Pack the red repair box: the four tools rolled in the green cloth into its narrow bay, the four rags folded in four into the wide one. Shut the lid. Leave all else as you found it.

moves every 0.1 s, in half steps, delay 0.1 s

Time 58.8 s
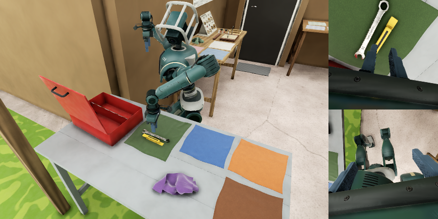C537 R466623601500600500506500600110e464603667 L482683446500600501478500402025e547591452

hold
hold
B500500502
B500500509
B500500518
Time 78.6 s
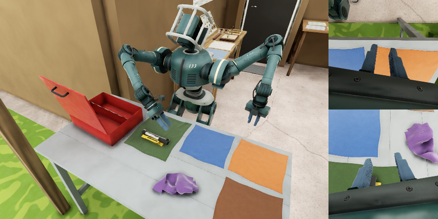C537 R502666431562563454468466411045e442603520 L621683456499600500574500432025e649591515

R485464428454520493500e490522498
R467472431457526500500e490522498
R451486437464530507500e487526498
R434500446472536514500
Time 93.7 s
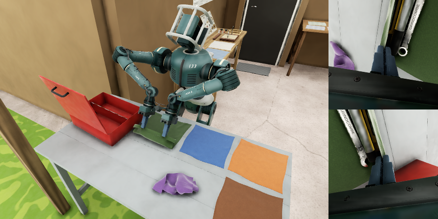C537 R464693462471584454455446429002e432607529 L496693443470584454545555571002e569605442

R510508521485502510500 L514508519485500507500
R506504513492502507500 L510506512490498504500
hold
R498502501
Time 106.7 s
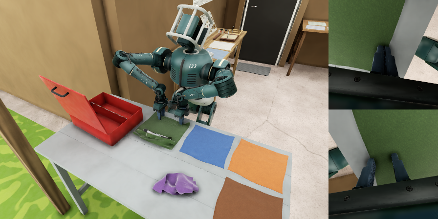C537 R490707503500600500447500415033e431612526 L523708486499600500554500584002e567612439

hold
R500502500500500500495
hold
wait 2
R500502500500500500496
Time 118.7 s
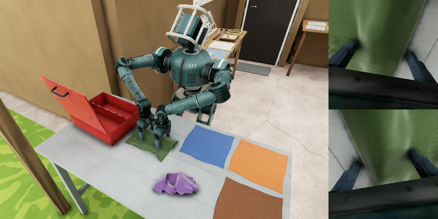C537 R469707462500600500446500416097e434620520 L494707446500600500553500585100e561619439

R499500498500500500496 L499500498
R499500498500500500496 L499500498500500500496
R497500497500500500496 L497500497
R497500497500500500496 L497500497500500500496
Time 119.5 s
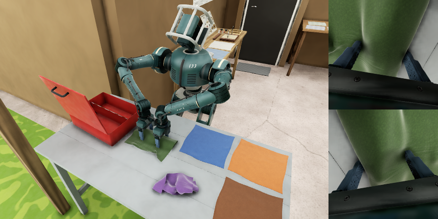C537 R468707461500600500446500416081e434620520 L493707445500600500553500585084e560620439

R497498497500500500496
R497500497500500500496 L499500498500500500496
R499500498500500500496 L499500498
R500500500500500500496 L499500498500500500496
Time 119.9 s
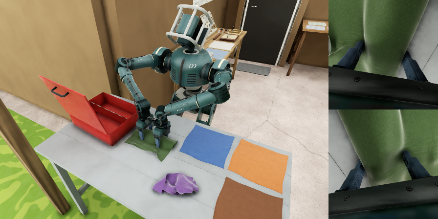C537 R468707461500600500446500416073e434620520 L493707445500600500553500585076e560620439

R500500500500500500496
R500500500500500500496 L500500500500500500496
R500500500500500500496
R500500500500500500496 L500500500500500500496
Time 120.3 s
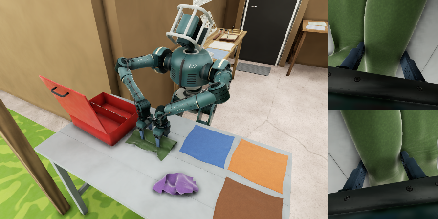C537 R468707461500600500446500416065e434620520 L493707445500600500553500585069e560620439

R499500498500500500496
R499500498500500500496 L500500500500500500496
R500500500500500500496
R500500500500500500496 L500500500500500500496
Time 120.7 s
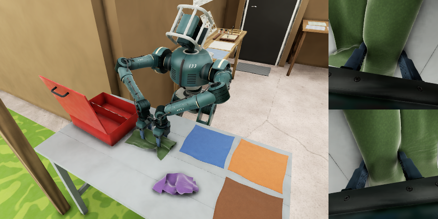C537 R468707461500600500446500416058e434620520 L493707445500600500553500585061e560620439

R500500500500500500496
L500500500500500500496
R500502500500500500496
L500500500500500500496
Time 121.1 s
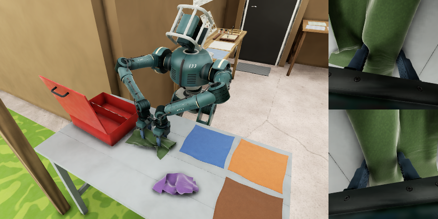C537 R468707460500600500446500416053e434620520 L493707445500600500553500585054e560620439

R500502500500498500496
L499500498500500500496
hold
R500506503502500499496 L500500500500502500496
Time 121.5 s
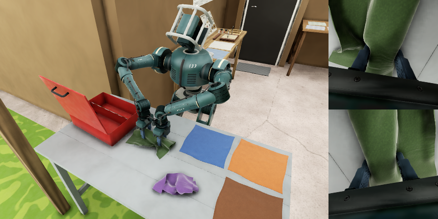C537 R468706460500600499446500416051e434620520 L493707445500600500553500585047e560620439

hold
R498504501500500500496 L500500500500500500496
hold
R500502500501500502496 L499500498498500501496
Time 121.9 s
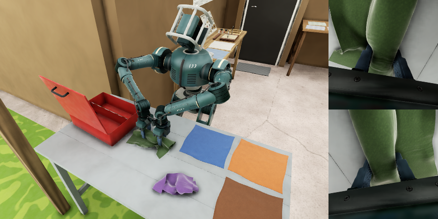C537 R468707460501600500446500416045e434620520 L493707445500600500554500584039e560620439

hold
R501502502500498500496 L502502499500500500496
hold
R500504500500500500496 L500500500500500500496
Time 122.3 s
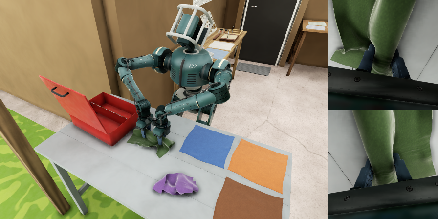C537 R468707460500600500447500415038e434620520 L493707445500600500554500584031e560620439

hold
R500504500500500500496 L500500500500500500496
hold
R498504501500500500496 L499500498500500500496
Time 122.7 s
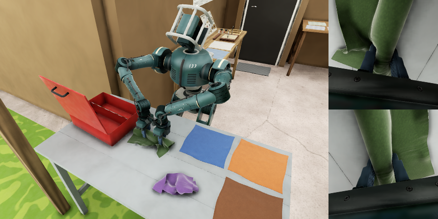C537 R468706460500600500446500416032e434620520 L493707445500600500554500584027e560620439

hold
R500506503500500500496 L500502500
hold
R501506502500500500496
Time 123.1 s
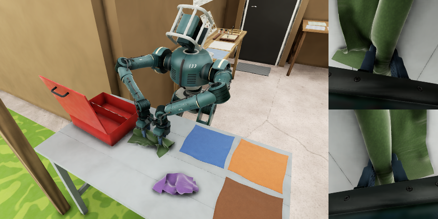C537 R468706460500600499446500416029e434620520 L493707445499600500554501584027e560620439

hold
hold
R501488504497498503506 L503484503496500501500
R504472507494498505500 L505466506493500504500
R504460510490500506500 L505456509490500506500
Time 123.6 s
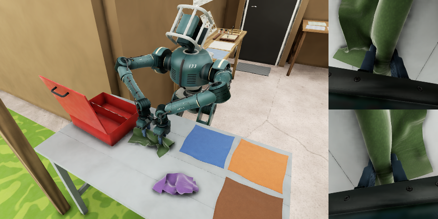C537 R468704461499600497447497415029e434618521 L493704445498600497554504584027e562617439

R505458512490500506500e499458517 L505458509488500508500e515460505
R506460513487500509506 L508460512487500509500e515458508
R510464515485500510500 L512462514487500509500e518460508
R511466519484500512500 L513466518482500510500
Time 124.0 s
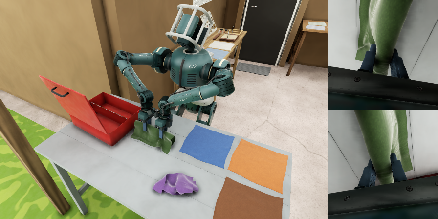C537 R470695464492599487447485416028e433609525 L495695448492599487553515583027e566609441

R510468521482500513500 L514468519481500511500
R511468522479500513500 L516470521481500511500
R513468521479500513500 L516470521479500513500
R511468522479500513500 L516470521479500513500
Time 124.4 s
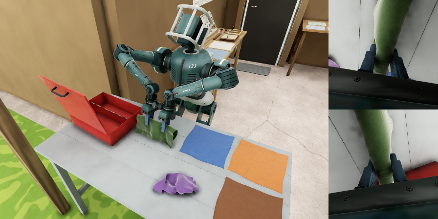C537 R473688468484595473449468420028e434601529 L497689452482595473551533580027e568601443

R510472521481500514500 L514472519481500511500
R506482513 L510482512488500508500
R501494504497502503500
hold
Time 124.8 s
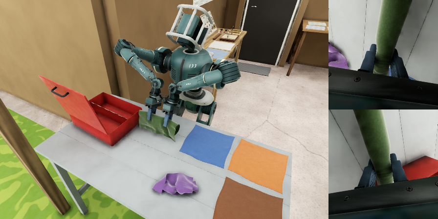C537 R474684471478591464451458423028e436597531 L499684455476590464548543576027e570597445

hold
hold
hold
hold
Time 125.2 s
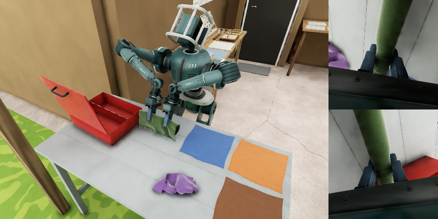C537 R474684471478591464451458423028e436597531 L499684455476590464548543576027e570597445

hold
hold
hold
hold
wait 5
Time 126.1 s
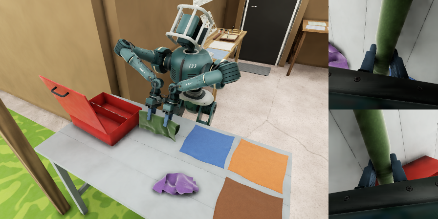C537 R474685471478591464451458423028e436597531 L499684455476590464548543576027e570597445

R493514492491500508500 L498516491491500502500
R488528486482500513500 L494530484482500507500
R486536481481500514500 L490538479481500511500
R484532479481500511500 L489534478481500511500
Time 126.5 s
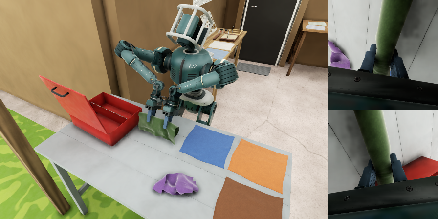C537 R473689468472585456454448428028e437599527 L497689453472585456546552572027e566600445

R482530476481500511500 L486530475481500511500e472524498
R481526475484500512500e509524477 L485528473482500510500
R479524470484500512500 L484528469482500510500e484542488
R481524469484500512500e497540481 L484526466484500509500e491554481
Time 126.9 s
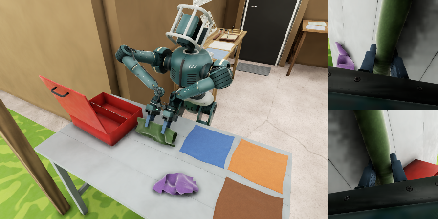C537 R469695463466576445459435435028e439604522 L494695447465576445541565564027e561606443

R479522470485500510500e485554486 L482524468485500507500e494550484
R478520469487502509500e481558493 L482520470485500507500e495548485
R481518472488502508500e482554497 L484518472488500508500e501548486
R482516473490500506500e487540498 L486516472491500505500e502540490
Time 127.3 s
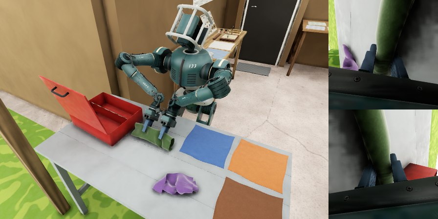C537 R465699457461568438463427442027e436616520 L490699441460568438536573557027e560616440

R483512475493500504506e495524497 L486514475493500504506e505536490
R483510478495500504506e494526500 L486512478494500502506e509540489
R490508485497500503500 L491510484496500501500
L499504493498500501500
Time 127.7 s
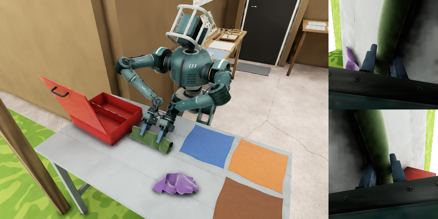C537 R463701452459565435466424445026e434621520 L487701436459564435534577554026e561623438

hold
hold
hold
R498502501 L502502499
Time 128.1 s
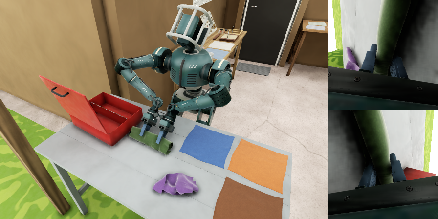C537 R463701452459564435466423446026e434621520 L487701437458564435534577554026e562623438

hold
hold
R497498500 L500498497
R497496497500500500510 L499496496499500498510
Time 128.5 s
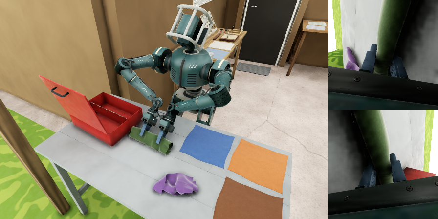C537 R463701452459564435466424445026e434621520 L487701436458564435534577554026e562623438

R496494495500500500504 L498494494500500500505
R497494497500500500514 L498494494500500500515
R496494495 L496494495
R497494497500500500511 L499494498502500499516
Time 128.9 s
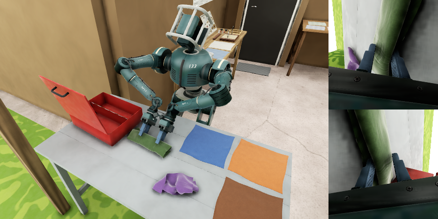C537 R462700451459564435466423446044e434620520 L487700435459564435534577554040e562622438

R505496509 L504494507
R513496518 L512496516500500500500
R514496522 L514496522
R514496522 L515498524
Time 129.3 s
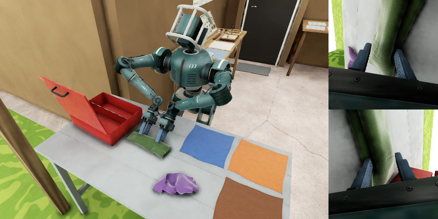C537 R463699454459564435466423446047e434619521 L489699438459564435534577554047e562622438

R514498522 L514498522
R514498522500500500503 L514498522500500500503
R515498524 L515498524
R515496524502500499506 L515496524502500499505
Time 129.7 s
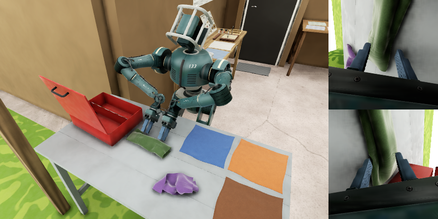C537 R467698459459564435466423446050e434619521 L492699443459564435534577554050e562622438

R515490524506500495500 L515490524505500496500e500484503
R514482525512502492510 L517482525510500494510
R514472522519502489500e496460517 L514470522519500486500
R513464518528500484509 L513464518527500482508
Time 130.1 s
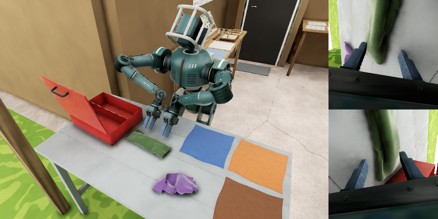C537 R470695464463572441461430440064e433615523 L495695448463571441538570560065e564617439

R508464512531500481500 L505464512531500481500
R500474503531500481505 L500472503531500481505
R496480493531500481500 L495478494531500481500
R493486485531500481504 L491484487531500481505
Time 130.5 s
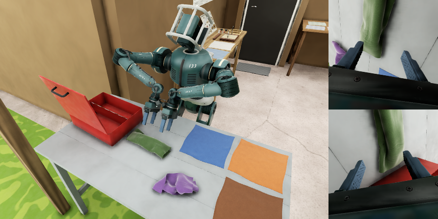C537 R470688465474588459453452426077e431608529 L496688449474587459547549574076e570611439

R490488482530500479500 L488488484531500481500
R489490481530500479505 L487490482531500481504
R489490481531500481500e505510488 L487490482531500481500
R489490481531500481504e510514481 L486490481531500481505
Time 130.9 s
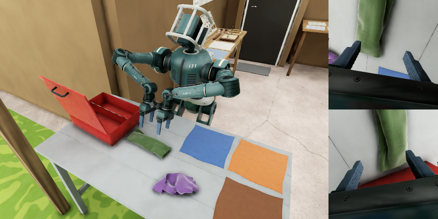C537 R468686461487597481448477418086e431610528 L493686445488597480552523582085e570612439

R490488482531500481500e513520475 L489488481531500481500
R490490485528498481500e513520475 L488490484528502484500
R494492490518498487500 L492492491518502490500
R499498496
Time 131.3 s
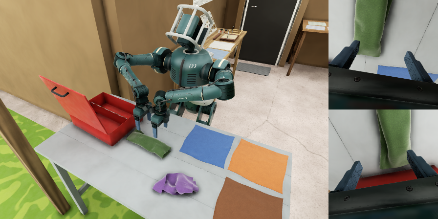C537 R466684457500600500447500415090e433614523 L491684442500600500554500584090e565615439

hold
hold
R494518490498500501508 L494516487500500500507
R486534481500500500515 L485534476500500500515e483516502
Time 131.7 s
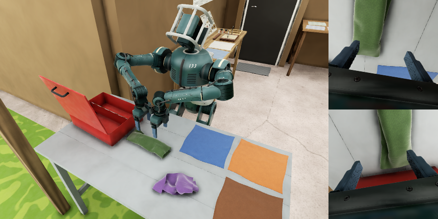C537 R465685457500600500447500415092e433614523 L490685441500600500554500584091e564616439

R483542475 L481542472
R483540475500502500508 L482540473498500501510
R487540479 L486540478
R491540484 L490542482
